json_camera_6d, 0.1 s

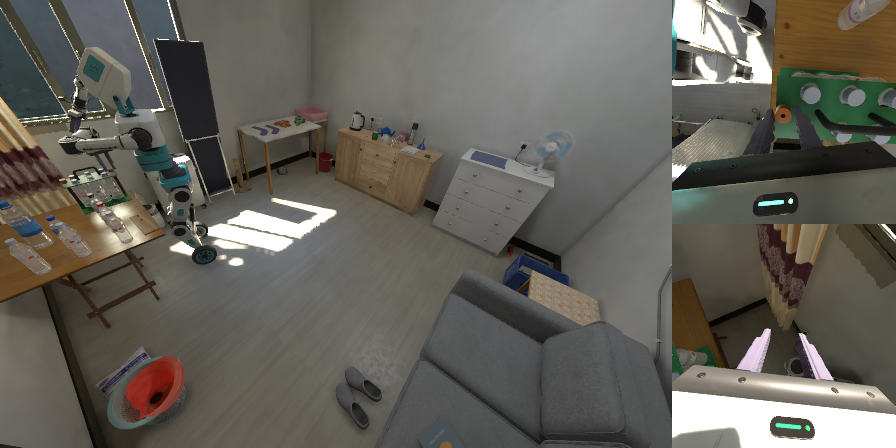R -1933 -697 1654, -63 69 37, -25 -63 74, 50. L -1640 -403 1624, -9 77 64, -46 54 -71, 36. Base. Camera 1783, 8 -77 -63
{"right": {"position": [-1.933, -0.697, 1.654], "rotation": [-0.738, -0.366, -0.567, -0.254, -0.628, 0.736], "gripper": 0.050}, "left": {"position": [-1.640, -0.403, 1.624], "rotation": [0.884, 0.356, -0.302, -0.458, 0.537, -0.709], "gripper": 0.036}, "base": [0.000, 0.000, 0.000]}

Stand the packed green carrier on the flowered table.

{"right": {"position": [-1.933, -0.679, 1.621], "rotation": [-0.653, -0.415, -0.634, -0.320, -0.608, 0.727], "gripper": 0.050}, "left": {"position": [-1.639, -0.418, 1.605], "rotation": [0.938, 0.302, -0.168, -0.324, 0.598, -0.734], "gripper": 0.036}, "base": [0.000, 0.000, 0.000]}
